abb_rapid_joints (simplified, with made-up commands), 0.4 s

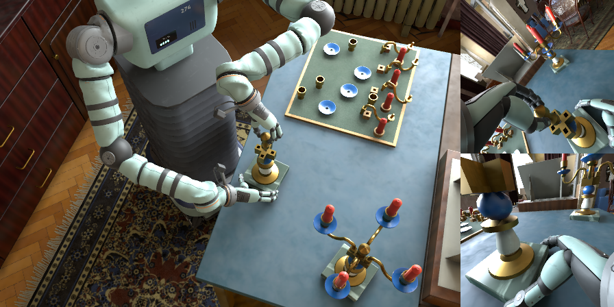R joints 39 25 -39 70 105 -50 12, 504 -15 14, -36 68 -64, 89 46 -1, 81, tips 20 -24 96, 18 98 98, 5 98 101. L joints 93 32 -74 105 105 -133 164, 484 22 236, 1 -1 -100, -89 -46 -1, 20, tips 13 -22 105, 20 -55 106, 5 -56 105. Torso joints 257. Base. Camera 986 -366 1258, -44 24 -87, 57 82 -6
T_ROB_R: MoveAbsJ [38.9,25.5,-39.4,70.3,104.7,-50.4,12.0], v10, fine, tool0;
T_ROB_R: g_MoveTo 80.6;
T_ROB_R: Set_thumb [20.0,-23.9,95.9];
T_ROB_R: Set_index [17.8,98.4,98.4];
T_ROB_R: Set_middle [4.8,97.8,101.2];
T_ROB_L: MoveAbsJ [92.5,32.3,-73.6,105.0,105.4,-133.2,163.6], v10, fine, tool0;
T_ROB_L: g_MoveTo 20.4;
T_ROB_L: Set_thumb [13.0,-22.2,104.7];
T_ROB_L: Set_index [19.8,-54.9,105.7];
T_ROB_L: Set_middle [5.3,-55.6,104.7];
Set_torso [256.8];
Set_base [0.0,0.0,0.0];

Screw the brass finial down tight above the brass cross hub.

T_ROB_R: MoveAbsJ [38.5,25.1,-39.2,70.1,104.3,-49.7,11.3], v10, fine, tool0;
T_ROB_R: Set_thumb [12.0,-8.8,101.9];
T_ROB_R: Set_index [17.0,79.1,104.5];
T_ROB_R: Set_middle [3.9,83.6,104.1];
T_ROB_L: MoveAbsJ [90.5,32.2,-74.0,105.0,102.6,-131.9,162.9], v40, fine, tool0;
T_ROB_L: g_MoveTo 5.8;
T_ROB_L: Set_thumb [14.2,-33.2,102.2];
T_ROB_L: Set_index [18.7,-48.5,104.1];
T_ROB_L: Set_middle [5.2,-50.5,102.8];
Set_base [-0.1,0.1,0.0];
